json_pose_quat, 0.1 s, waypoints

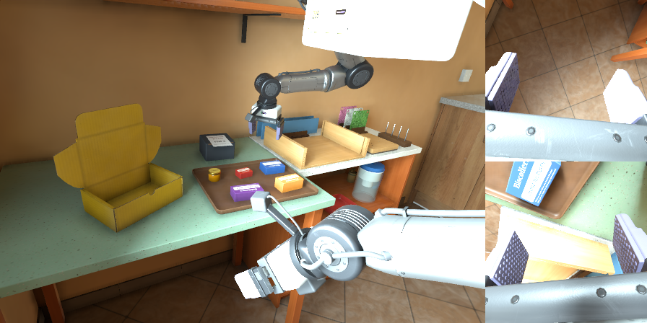R 97 -376 145, -10 -14 -99, 83 -55 0, 94. L 226 257 122, 38 -52 -76, -80 -60 0, 94. Base. Camera 341 609 485, -15 -90 -42, -99 14 6
{"right": {"position": [0.097, -0.376, 0.145], "rotation": [0.039, 0.878, 0.470, -0.075], "gripper": 0.094}, "left": {"position": [0.226, 0.257, 0.122], "rotation": [0.155, 0.839, -0.422, 0.307], "gripper": 0.094}, "base": [0.000, 0.000, 0.000]}

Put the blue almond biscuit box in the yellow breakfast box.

{"right": {"position": [0.098, -0.375, 0.146]}, "left": {"position": [0.228, 0.257, 0.123], "rotation": [0.155, 0.838, -0.424, 0.307]}, "base": [0.055, 0.019, -0.185]}
